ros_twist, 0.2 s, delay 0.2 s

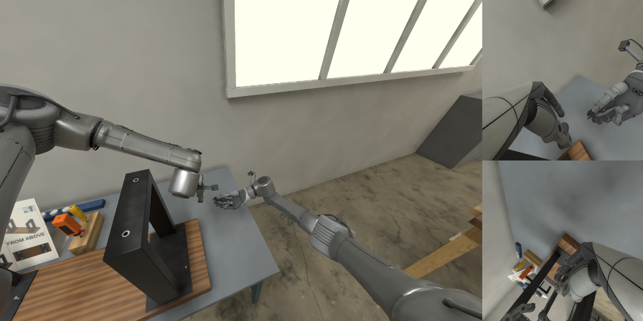R 626 90 891, -26 92 28, 1 29 -96, 1, tips 17 42 134, 26 58 136, 7 59 135, -11 45 62. L 606 151 949, 7 -1 -100, -99 -15 -7, 4, tips 17 -36 122, 18 -66 124, 7 -47 80, -11 -44 71. Base. Head -2 37. Camera 144 -2 1489, 79 -3 -61, -4 -100 0

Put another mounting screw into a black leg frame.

right_twist: {linear: {x: -0.056, y: 0.010, z: -0.006}, angular: {x: 0.06, y: 0.47, z: -0.39}}
right_gripper: {position: 0.000}
right_thumb: {thumb_x: 0.000, thumb_y: 0.000, thumb_z: 0.000}
right_index: {index_x: 0.000, index_y: 0.000, index_z: 0.000}
right_middle: {middle_x: 0.000, middle_y: 0.000, middle_z: 0.000}
right_ring: {ring_x: 0.000, ring_y: 0.000, ring_z: 0.000}
left_twist: {linear: {x: -0.012, y: 0.008, z: 0.042}, angular: {x: 0.00, y: 0.00, z: 0.05}}
left_gripper: {position: 0.004}
left_thumb: {thumb_x: 0.000, thumb_y: 0.000, thumb_z: 0.000}
left_index: {index_x: 0.000, index_y: 0.000, index_z: 0.000}
left_middle: {middle_x: 0.000, middle_y: 0.000, middle_z: 0.000}
left_ring: {ring_x: 0.000, ring_y: 0.000, ring_z: 0.000}
cmd_vel: {linear: {x: 0.000, y: 0.000}, angular: {z: 0.00}}
head: {pan: 0.00, tilt: 0.00}
